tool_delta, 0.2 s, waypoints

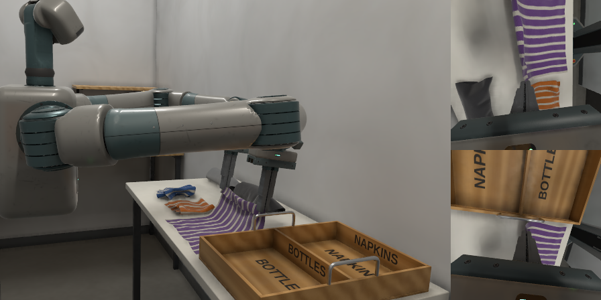R 115 338 1147, -14 99 -6, -91 -15 -39, 2. L 11 340 1388, -15 99 -6, -91 -16 -39, 2. Base. Camera 445, 1 16 99, 100 -4 0

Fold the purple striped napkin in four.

R500461504497501500498 L500462503498501500498 B500500500
